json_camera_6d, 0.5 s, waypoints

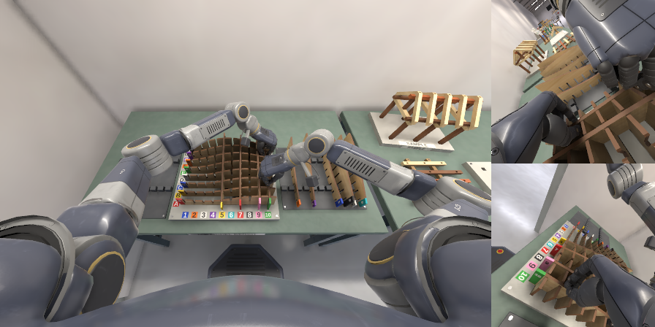R 88 68 616, -1 55 83, -100 -1 0, 0, tips 15 42 124, 24 50 125, 6 51 124, -10 40 61, -21 40 55. L 87 -41 713, 1 58 81, -100 0 1, 0, tips 15 -39 124, 17 -54 126, 6 -45 63, -10 -42 56, -22 -42 51. Base. Head 0 57. Camera 664, 0 -54 -84
{"right": {"position": [0.088, 0.068, 0.616], "rotation": [-0.008, 0.834, -0.552, -1.000, -0.010, -0.001], "gripper": 0.000, "thumb": [0.015, 0.042, 0.124], "index": [0.024, 0.050, 0.125], "middle": [0.006, 0.051, 0.124], "ring": [-0.010, 0.040, 0.061], "little": [-0.021, 0.040, 0.055]}, "left": {"position": [0.087, -0.041, 0.713], "rotation": [-0.003, 0.813, -0.582, -1.000, 0.004, 0.010], "gripper": 0.000, "thumb": [0.015, -0.039, 0.124], "index": [0.017, -0.054, 0.126], "middle": [0.006, -0.045, 0.063], "ring": [-0.010, -0.042, 0.056], "little": [-0.022, -0.042, 0.051]}, "base": [0.000, 0.000, 0.000], "head": [0.001, 1.000]}

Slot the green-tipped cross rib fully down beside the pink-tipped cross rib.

{"right": {"position": [0.090, 0.061, 0.606], "rotation": [-0.005, 0.833, -0.554, -1.000, -0.004, 0.004], "gripper": 0.005, "thumb": [0.015, 0.032, 0.125], "index": [0.025, 0.060, 0.126], "middle": [0.007, 0.062, 0.125], "ring": [-0.010, 0.041, 0.062], "little": [-0.021, 0.040, 0.056]}, "left": {"position": [0.087, -0.042, 0.713], "rotation": [-0.004, 0.812, -0.584, -1.000, -0.001, 0.007], "gripper": 0.003, "thumb": [0.015, -0.033, 0.124], "index": [0.016, -0.060, 0.126], "middle": [0.006, -0.045, 0.063], "ring": [-0.010, -0.041, 0.056], "little": [-0.021, -0.041, 0.051]}, "base": [0.000, 0.000, 0.000], "head": [0.001, 0.999]}
